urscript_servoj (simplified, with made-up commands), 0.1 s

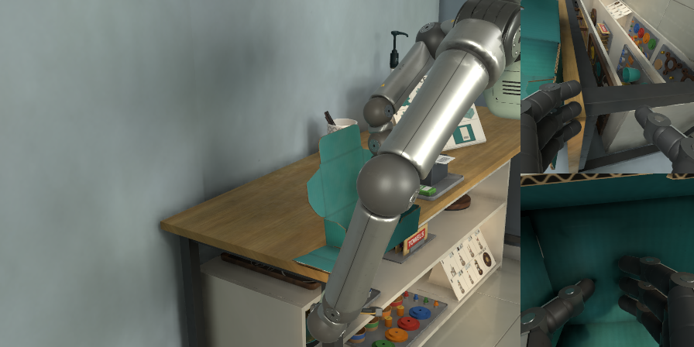R joints 77 10 -119 91 -58 -16 83, 432 -23 770, 4 0 -100, 3 100 1, 23, tips 0 -22 144, 23 20 145, 0 19 146, -23 18 145. L joints 10 57 -77 69 12 52 34, 352 269 712, 38 -87 -32, -12 29 -95, 54, tips 0 38 145, 23 -34 146, 0 -34 146, -23 -34 146. Torso joints 806. Base. Camera -364 1400 1473, 61 -73 -32, -77 -63 -4
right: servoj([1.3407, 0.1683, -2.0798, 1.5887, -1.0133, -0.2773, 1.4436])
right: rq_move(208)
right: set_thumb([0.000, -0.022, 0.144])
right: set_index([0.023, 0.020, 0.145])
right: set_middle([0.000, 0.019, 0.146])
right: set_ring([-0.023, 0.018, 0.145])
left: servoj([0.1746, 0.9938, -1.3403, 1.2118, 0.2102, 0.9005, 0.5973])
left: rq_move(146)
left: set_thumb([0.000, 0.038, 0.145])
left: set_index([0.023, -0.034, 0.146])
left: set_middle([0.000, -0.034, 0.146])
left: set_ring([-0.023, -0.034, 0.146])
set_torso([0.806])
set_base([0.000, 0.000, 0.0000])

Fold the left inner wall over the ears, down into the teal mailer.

right: servoj([1.3292, 0.1661, -2.0906, 1.5775, -1.0006, -0.2909, 1.4369])
right: rq_move(216)
right: set_thumb([0.000, -0.018, 0.143])
right: set_index([0.023, 0.020, 0.146])
left: servoj([0.2206, 1.1083, -1.3792, 1.3786, 0.1831, 0.8339, 0.6067])
left: rq_move(142)
left: set_index([0.023, -0.036, 0.146])
left: set_middle([0.000, -0.035, 0.146])
left: set_ring([-0.023, -0.036, 0.146])
set_torso([0.805])
set_base([0.000, 0.000, -0.0001])
